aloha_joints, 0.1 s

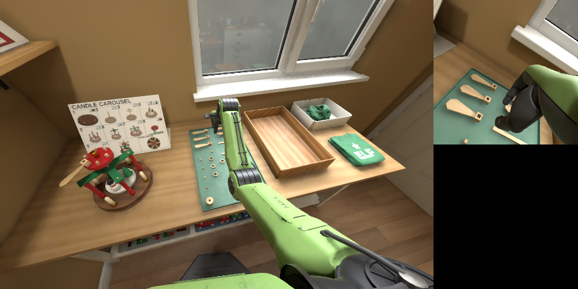R joints 48 -9 70 -81 -2, 701 -49 144, 0 9 -100, 99 14 1, 13, tips 15 27 125, 15 67 126, 6 43 74, -10 40 66. Torso joints 668. Base. Camera 129 -8 642, 68 -6 -73, -9 -100 0
[0.833, -0.160, 1.230, -1.414, -0.034, 0.14, 0.015, 0.027, 0.125, 0.015, 0.067, 0.126, 0.006, 0.043, 0.074, -0.010, 0.040, 0.066, 0.668, 0.000, 0.000, 0.000]

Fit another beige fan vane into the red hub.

[0.821, -0.181, 1.078, -1.249, 0.041, 0.14, 0.016, 0.027, 0.125, 0.015, 0.068, 0.126, 0.007, 0.044, 0.074, -0.010, 0.040, 0.066, 0.668, 0.000, 0.000, 0.000]
